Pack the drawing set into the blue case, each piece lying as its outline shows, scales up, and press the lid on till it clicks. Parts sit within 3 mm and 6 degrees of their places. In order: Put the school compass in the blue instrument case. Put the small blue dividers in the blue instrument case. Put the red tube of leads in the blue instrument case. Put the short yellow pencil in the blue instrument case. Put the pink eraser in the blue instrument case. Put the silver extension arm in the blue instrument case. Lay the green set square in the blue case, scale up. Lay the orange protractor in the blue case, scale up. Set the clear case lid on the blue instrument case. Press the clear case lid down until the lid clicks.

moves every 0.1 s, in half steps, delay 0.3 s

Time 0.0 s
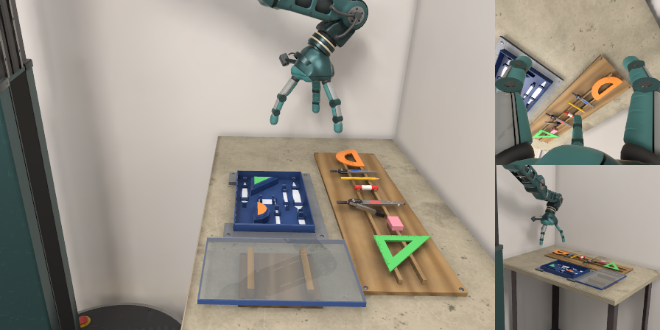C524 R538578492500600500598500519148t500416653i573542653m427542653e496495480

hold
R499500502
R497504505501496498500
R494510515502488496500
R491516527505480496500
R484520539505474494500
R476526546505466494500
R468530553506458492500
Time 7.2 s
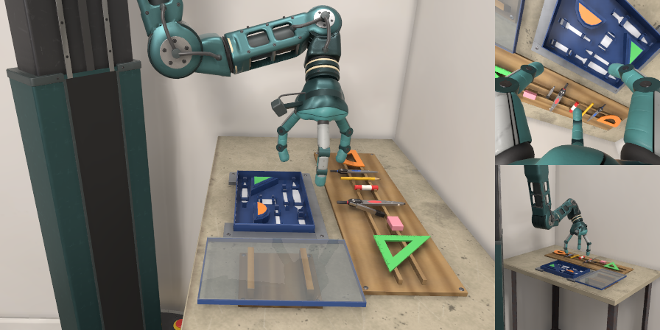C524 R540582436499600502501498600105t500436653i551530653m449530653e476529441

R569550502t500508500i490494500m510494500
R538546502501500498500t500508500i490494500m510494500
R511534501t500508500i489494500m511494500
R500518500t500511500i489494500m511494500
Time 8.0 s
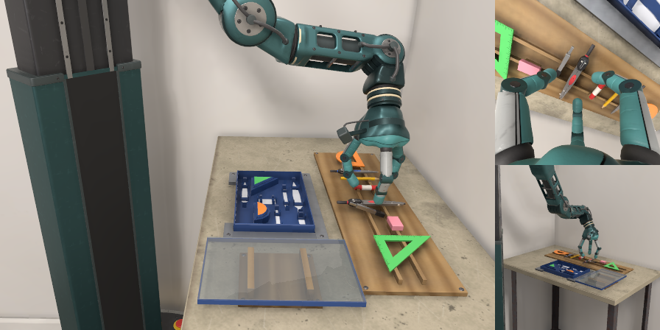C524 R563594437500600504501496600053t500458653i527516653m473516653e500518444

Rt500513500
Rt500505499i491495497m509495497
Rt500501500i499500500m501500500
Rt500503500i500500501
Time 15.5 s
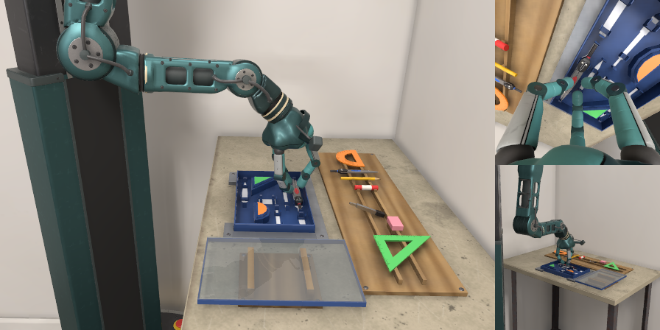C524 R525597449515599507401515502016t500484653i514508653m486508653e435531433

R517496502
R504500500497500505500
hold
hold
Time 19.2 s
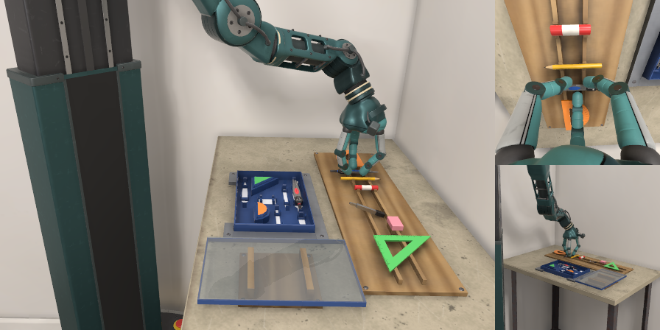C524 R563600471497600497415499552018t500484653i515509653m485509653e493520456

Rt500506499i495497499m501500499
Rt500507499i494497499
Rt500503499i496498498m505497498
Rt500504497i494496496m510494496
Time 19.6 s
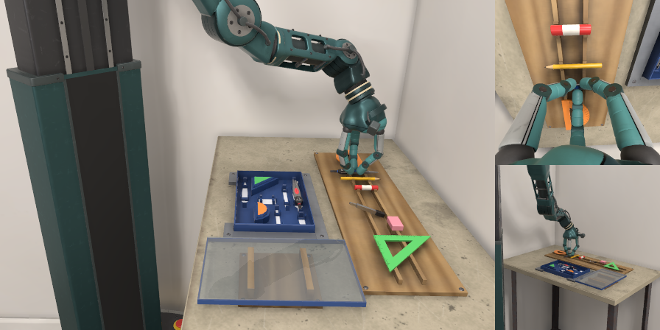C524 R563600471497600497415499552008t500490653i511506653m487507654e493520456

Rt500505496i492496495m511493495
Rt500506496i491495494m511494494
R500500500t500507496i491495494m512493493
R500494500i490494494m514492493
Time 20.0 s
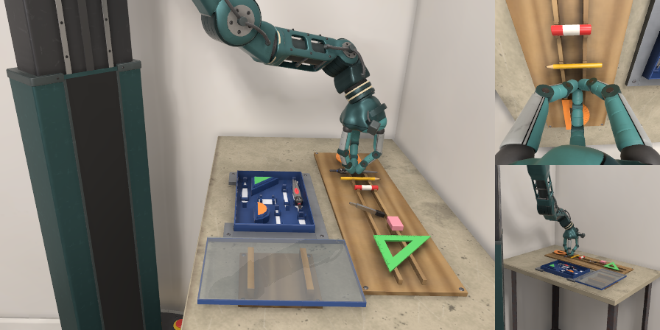C524 R563599471497600497415499552003t500493652i508505652m488507653e493520456

R500486500
R498480499t500504499i494496497m510494495
R498478499t500504498
R500480500
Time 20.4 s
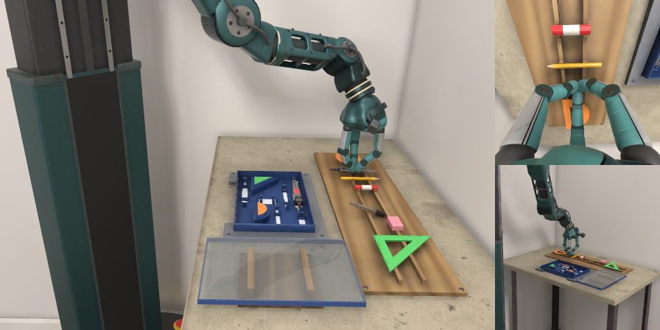C524 R563598471497600497415499552002t500494651i507504651m488507654e493520455

hold
hold
R500500500
hold
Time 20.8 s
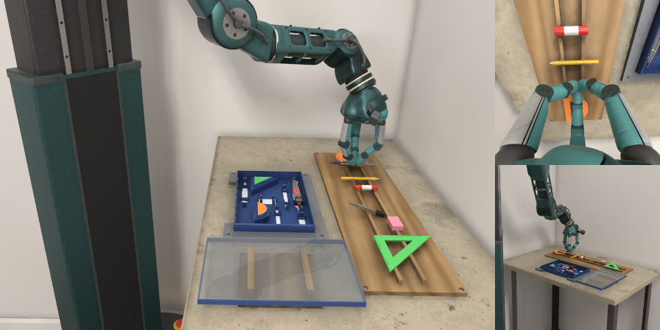C524 R563594471497600497415499552002t500494651i507504652m488507654e491521455

R498498499
R496488498499508497500
R490480497500520496500
R479480493505542491500
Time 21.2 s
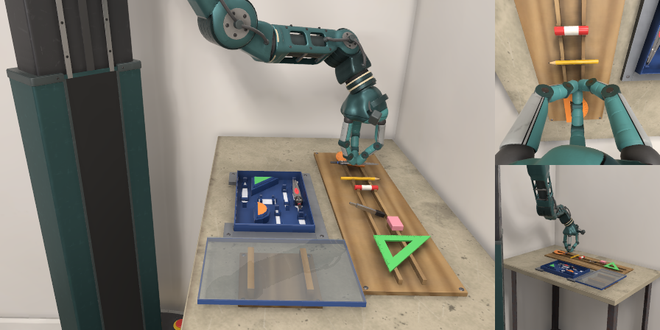C524 R563594471497600497415499552002t500494651i507504652m488507654e491521455

R470484489508562489500
R462486487512578486500i493496496m511494494
R457486487516586483500t500505497i492495495m512493493
R456486486520590483500t500506497i491495494m513492492
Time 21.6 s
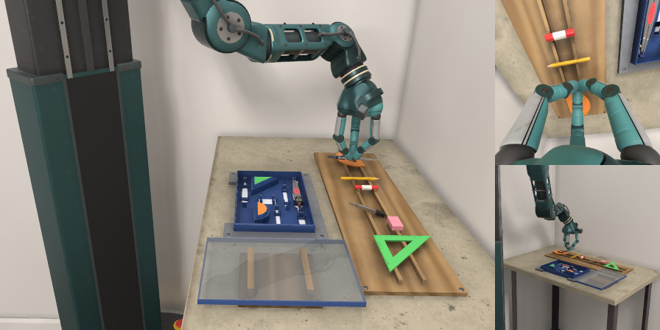C524 R559590470503600500434502575002t500494651i507504652m488507654e487523454

R457486487524590483500
R458486485532588483500
R458484485535586480500
R459484488540582480500
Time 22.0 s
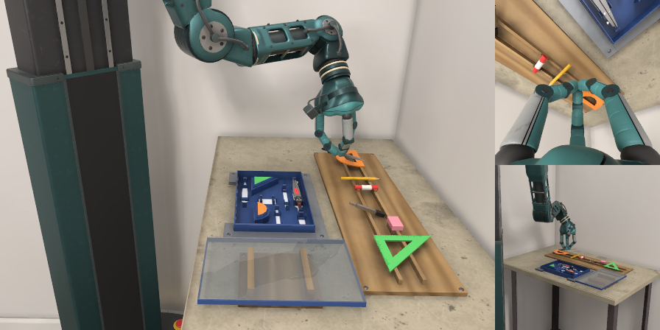C524 R550587467519598508493493599002t500494651i507504651m488507654e479527450

R461484489544582485500
R464486488548582491500
R467488490549580496500i492495495
R471492491550580504500i491495495
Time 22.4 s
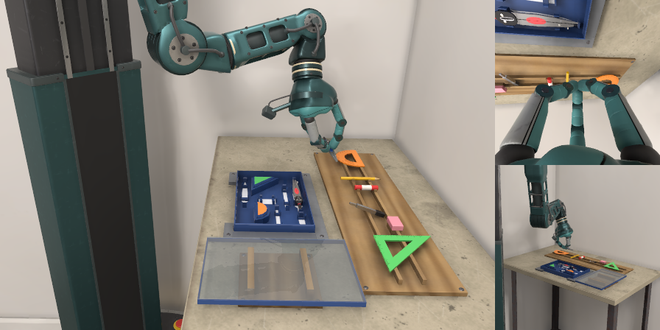C524 R541583464543589518554459573002t500494651i507504651m488507654e466531443

R471496491549580510500
R471500491547578518500
R471502491545578526500
R471506491543578534500
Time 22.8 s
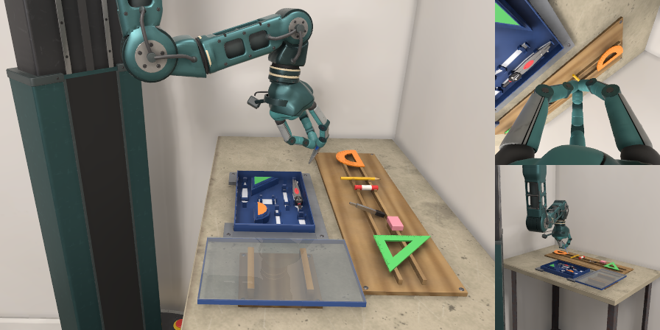C524 R535581463551583521581445521002t500494651i507504651m488507654e456533438

R469510490538578540500
R466514487530576545500
R464516486526574550500
R459518483522574552500
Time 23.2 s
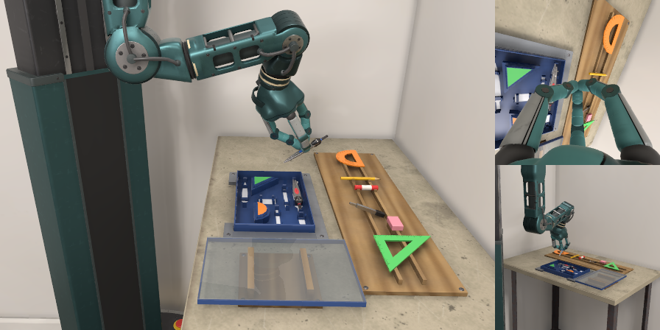C524 R528583461543588519584468456002t500494651i507504651m488507654e453533437

R457520479517576554500
R453520478512578551500
R452516479506580548500
R450514478504584545500
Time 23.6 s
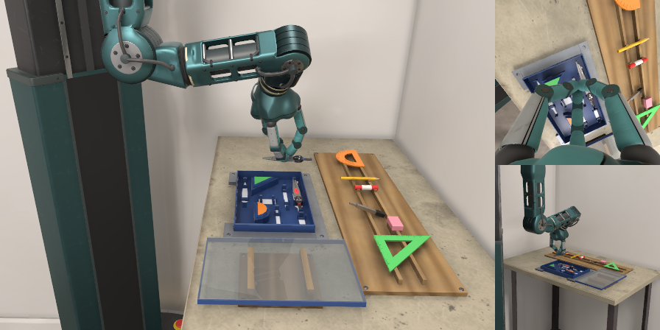C524 R519587457517597517551506414002t500494651i507504651m488507654e452533437

R452514479499584540500
R457520482496576534500
R464528486494562529500i492495495
R478530491495538518500t500505498i493496496m511493494
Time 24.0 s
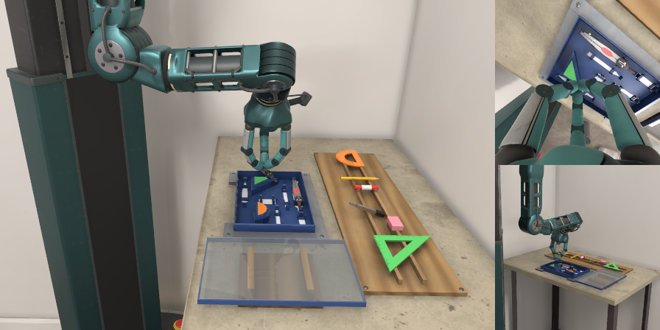C524 R508590452494598518488517402002t500494651i507504651m488507654e445532438

R491530495498516508500t500504498i494496496m510494494
R498526499
R500522500
R500516500
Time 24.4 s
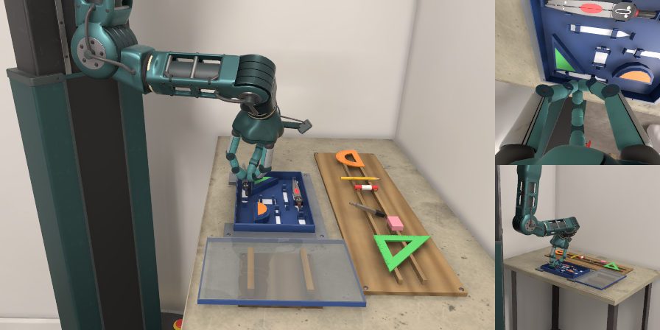C524 R503596450485597518456510411002t500494651i507504651m488507654e440532439

R500512500
hold
hold
hold
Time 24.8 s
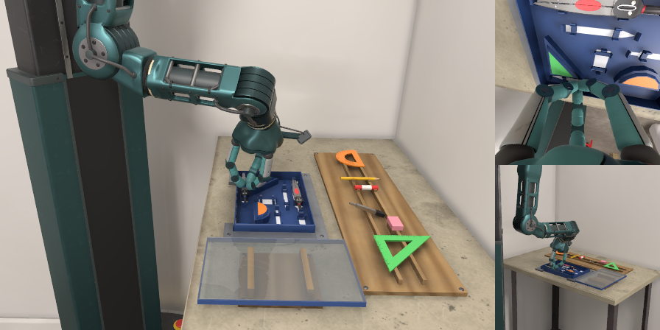C524 R502600451485597518456510411002t500494651i507504651m488507654e441532439

R500492500
R501486498504500500500
R498482495523492499500
R500484491545484496500
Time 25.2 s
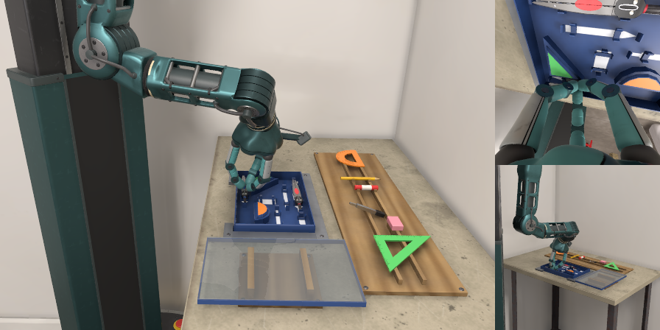C524 R503599451486597518457510411002t500494651i507504651m488507654e440532439

R501494489557482494500m511494494
R504506488555482495500t500505497i492496496m512493493
R502512492536488496500t500506497i491495495m513492492
R501514498t500505497i492496496m512493493
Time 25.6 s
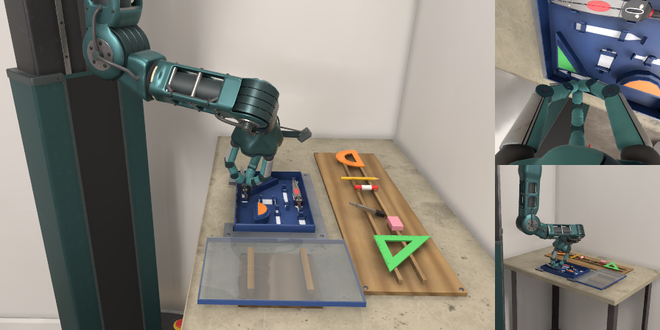C524 R502597450485589543465536414002t500494651i507504651m488507654e449533438

Rt500504498i493496496m510494494
Rt500504498i491495495m511494494
Rt500505497i490494494m513493493
hold
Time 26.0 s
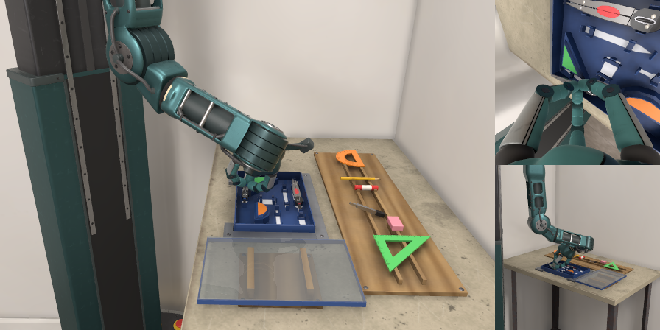C524 R503599449484581556470550419002t500495651i508505652m489506653e456533434

hold
hold
hold
Rt500502498i492495495m510494494
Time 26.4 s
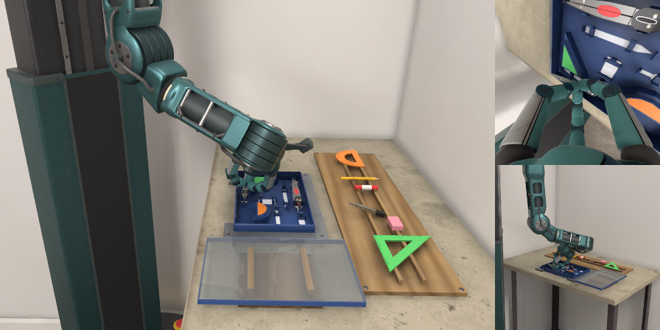C524 R503599449484581556470550419001t500495651i508505652m489506653e456533434

Rt500496500i498499498m504498497
Rt500491502i504502500m499501499
Rt500491502i505503500m497502499
Ri505503501
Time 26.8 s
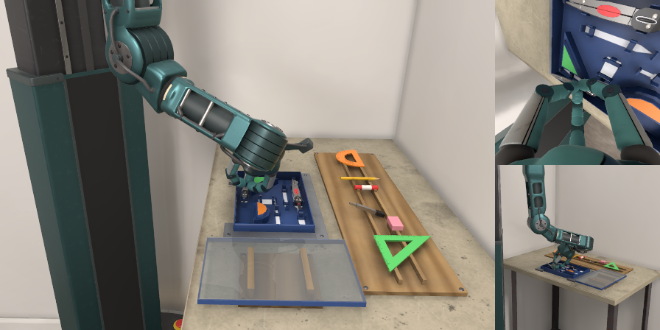C524 R503599449484582556470550419003t500494650i509505652m489506653e456533434

Ri503502501
R500494500i501500500
R500488500
R500480500
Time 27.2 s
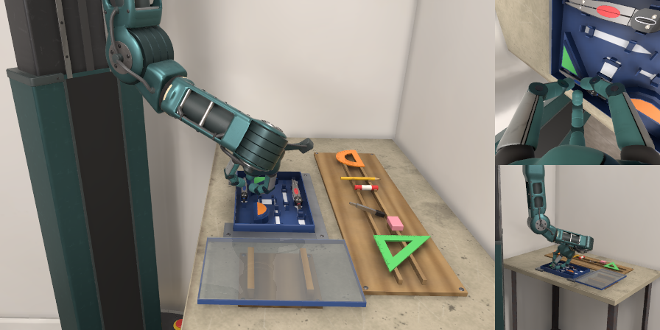C524 R503599449484581556470550419014t500485652i513508652m487508652e456533434

R500474500498500499500
R499468502480500494500
R497464505458500489500
R496460507445500485500
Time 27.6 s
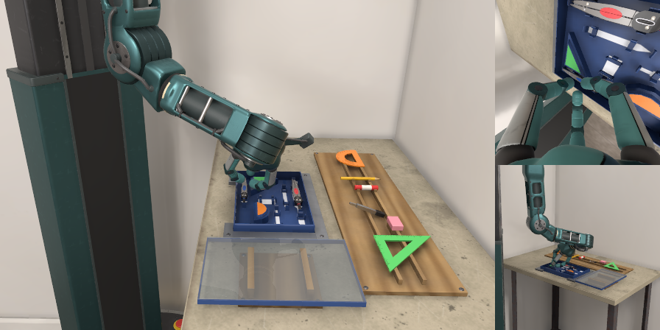C524 R503595449484582555470549418014t500485652i513508652m486508652e454533435

R498458508438500481500
R499458506433500481500
R501470503456500486500
R502486501484500492500
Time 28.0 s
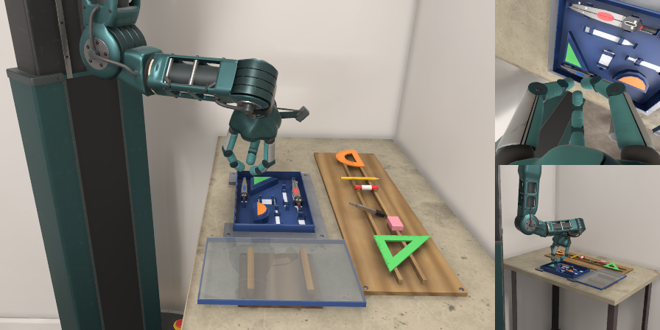C524 R502587450493598520474518405014t500485652i513508652m486508652e439532441

R503498499
R503500499500500500500
hold
Rt500498500i502501500m498501500
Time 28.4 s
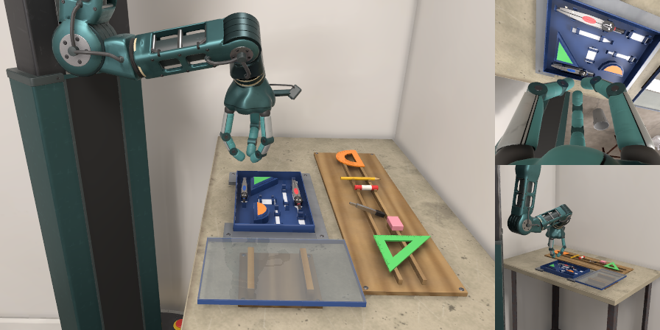C524 R503583449500600500475500403014t500485652i513508652m486508652e432530438

R511500501500498500500t500494500i506503500m495503500
R524500501496496500500t500494500
R551500502491494500500
R578500502488490501500
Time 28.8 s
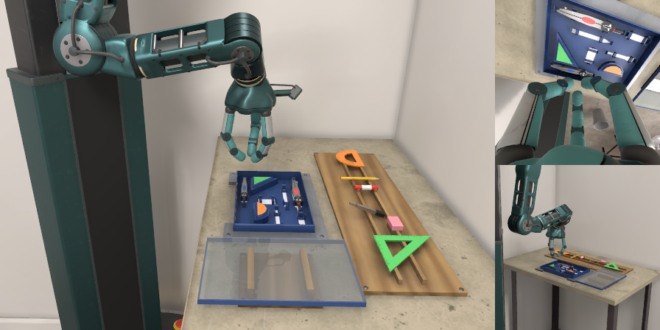C524 R503583449500600500475500403018t500482652i515509652m485509652e434531438

R601500506484488501500
R616500507481486501500
R621500507480486503500
R622500505480486503500
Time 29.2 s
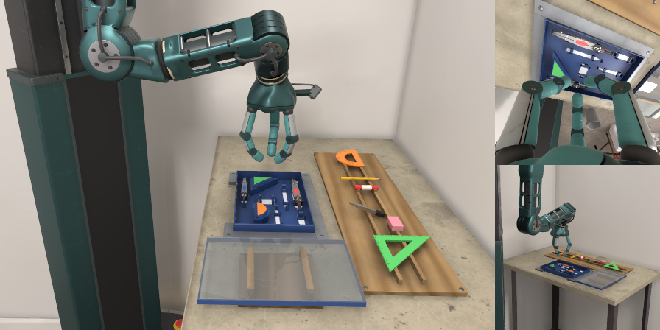C524 R519583450500600491482491402027t500478652i519511652m481511652e450533436

R620502504481486501500
R620506504481486501500
R604520505483488502500
R584534503486490502500
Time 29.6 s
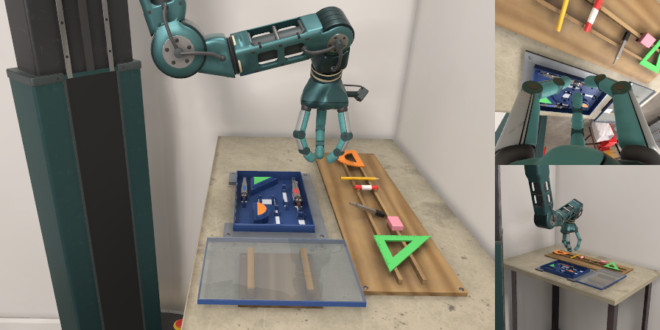C524 R548584450499597474493474404027t500478652i519511652m481511652e479529440

R549538501493494501500
R520534501
R500522500500498500500
hold
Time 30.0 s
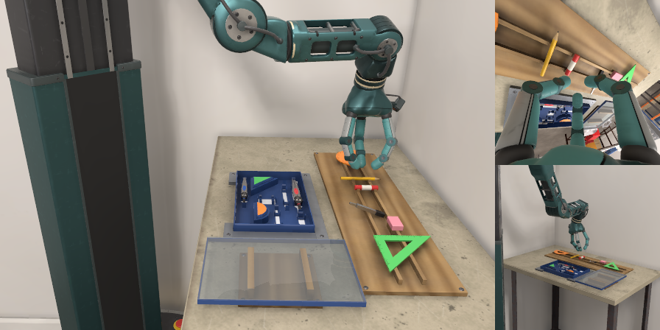C524 R564589451499594466500466406027t500478652i519511652m481511652e499518444

hold
hold
R503516499501502498500
R504528497501504498500
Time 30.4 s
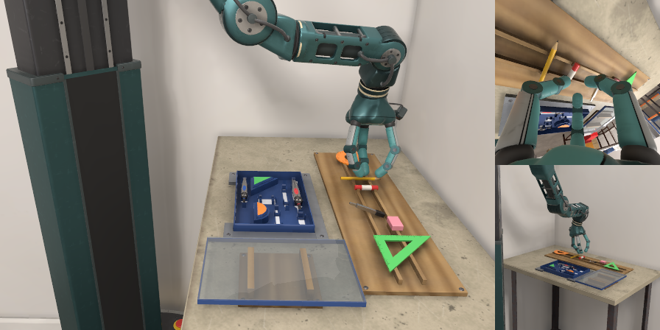C524 R564592451500594466501466406027t500478652i519511652m481511652e500518444

R501530498500504500500
R500526500
R502522501
R500516500
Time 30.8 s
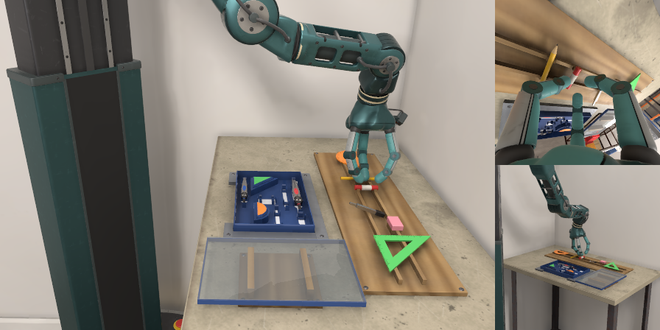C524 R564597450499594466498466406027t500478652i519511652m481511652e502516444

hold
hold
R500500500
hold
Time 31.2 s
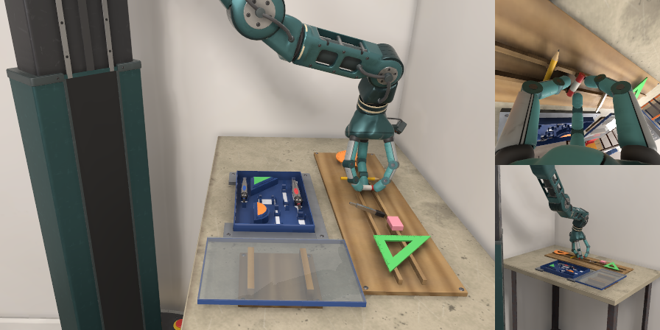C524 R564600451499594466498466406027t500478652i519511652m481511652e504515444

hold
Rt500503500i498499500m502499500
Rt500505500i496498500m504498500
Rt500505500
Rt500505500i496498500m504498500
Rt500505500i496498500m504497500
Rt500503500i496498500m505497500
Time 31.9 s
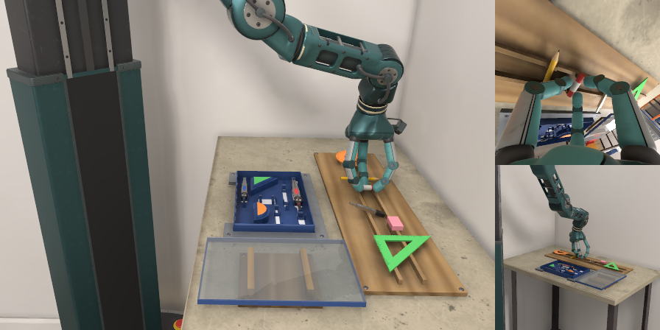C524 R564600451499594466498466406020t500483652i516510652m483510652e504515444

Rt500500499i496497500
Rt500499499i495497499m506497499
Ri494497499m506496499
Ri499499499m506496499
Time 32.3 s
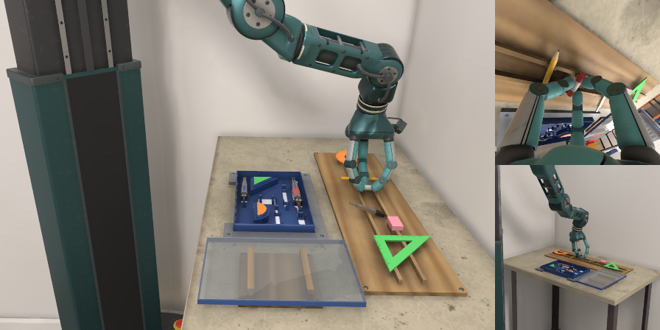C524 R564600451499594466498466406016t500484653i514508653m486508653e504515444

Rm506497499
Rm506497499
Rm506496499
Rt500502499i498499499m505497497
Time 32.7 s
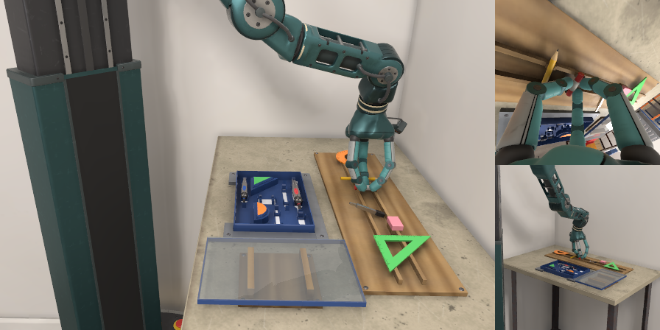C524 R564600450499594466498466406012t500483653i512507652m490506654e504515444

Rt500506498i493496497m508495495
Rt500509496i489494495m512493492
Rt500509496i490494495m513493492
R499498502
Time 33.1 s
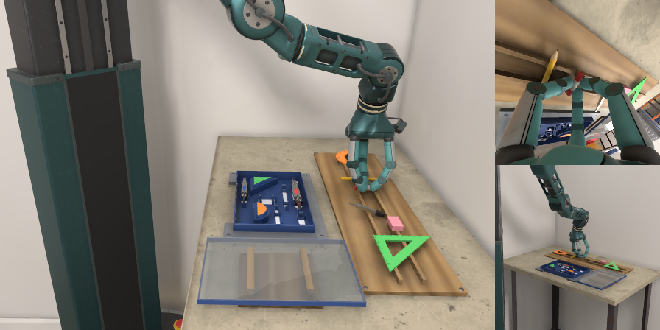C524 R564600450499594466498466406010t500483652i511506652m490505654e504515444

R499492502
R501482503
R501474503
R500474500t500505498i498499499m505497497
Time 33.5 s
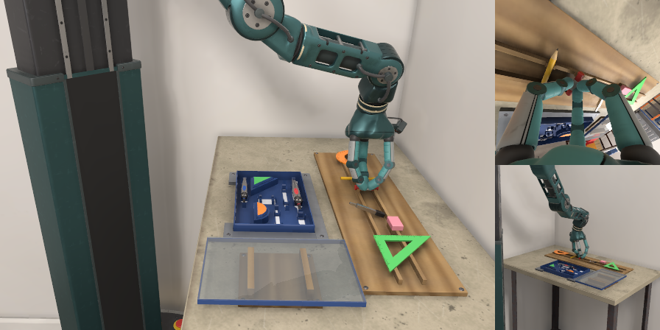C524 R564599450499594466498466406004t500484652i507504650m494504651e503516444

R498478499
R498486499
hold
hold
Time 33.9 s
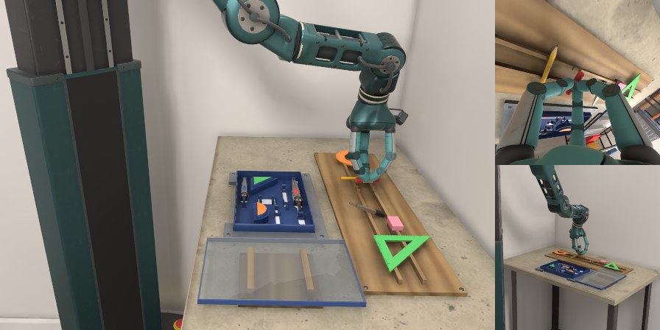C524 R564594451500594466498466406005t500484652i507504651m494504651e501517444

hold
R492500494501490498500
R482500486504478497500
R465500472506458497500
R449498460507440495500
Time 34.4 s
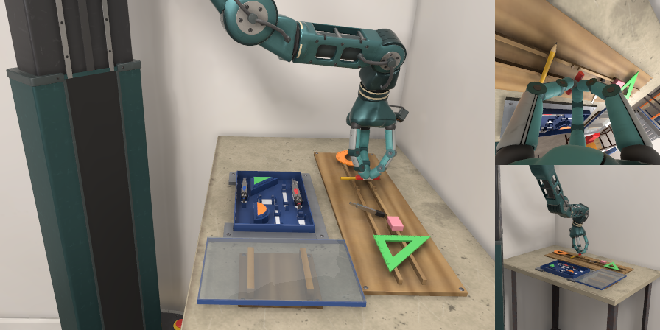C524 R564593451500594466499466406005t500484652i507504651m494504651e500518444

R433500451505426491500
R427500446500416487500
R426502443493412483500
R426502443487412482500
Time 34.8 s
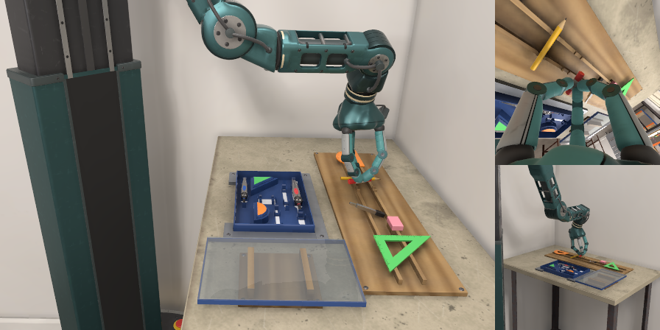C524 R556593444515595473531470410005t500484652i507504651m494504651e485526438

R425502445482414479500
R429504447476416476500
R436510450475426475500
R445514458475440478500
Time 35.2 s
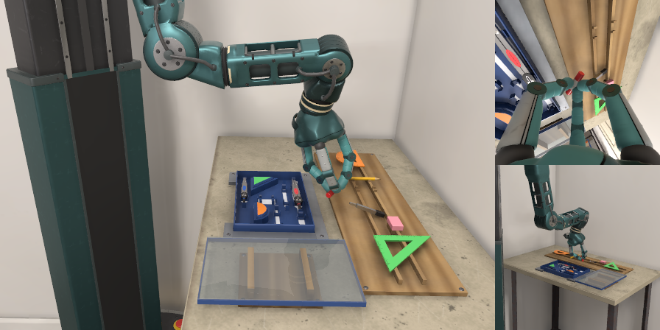C524 R540593432541590486574458447005t500484652i507504651m494504651e461532436

R467520473482462486500
R486526488490484493500
R499526497496496498500
R500524500
